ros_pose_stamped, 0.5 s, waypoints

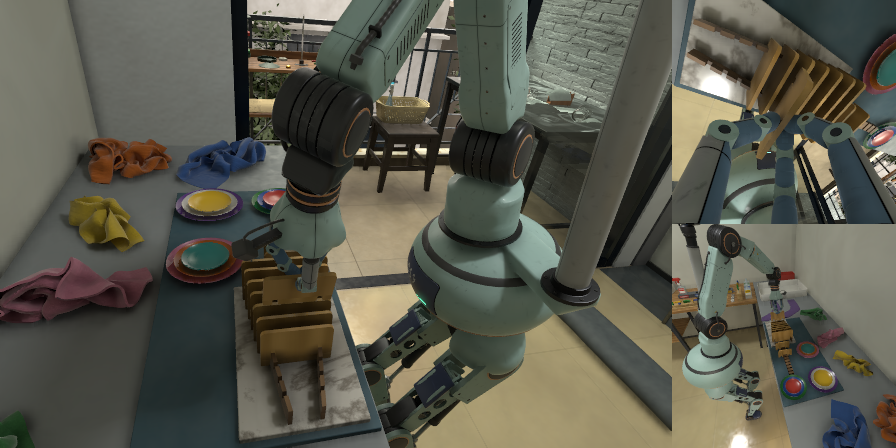R 351 192 183, 0 -25 -97, 0 -97 25, 1, tips 0 -12 146, 6 4 145, -5 4 146. Base. Camera 440 627 548, -24 -81 -53, -97 23 9
pose: {position: {x: 0.3515, y: 0.1919, z: 0.1826}, orientation: {x: 0.992, y: -0.002, z: 0.000, w: 0.127}}
gripper: {position: 0.0015}
thumb: {thumb_x: 0.0000, thumb_y: -0.0123, thumb_z: 0.1462}
index: {index_x: 0.0060, index_y: 0.0043, index_z: 0.1448}
middle: {middle_x: -0.0050, middle_y: 0.0042, middle_z: 0.1458}
base: {forward: 0.0000, left: 0.0000, turn_left: 0.000}

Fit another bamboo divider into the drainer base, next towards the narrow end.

pose: {position: {x: 0.3546, y: 0.2492, z: 0.1342}, orientation: {x: 0.990, y: -0.002, z: 0.000, w: 0.139}}
gripper: {position: 0.0042}
thumb: {thumb_x: 0.0000, thumb_y: 0.0033, thumb_z: 0.1377}
index: {index_x: -0.0103, index_y: -0.0062, index_z: 0.1328}
middle: {middle_x: 0.0120, middle_y: -0.0069, middle_z: 0.1329}
base: {forward: -0.0002, left: -0.0001, turn_left: 0.000}
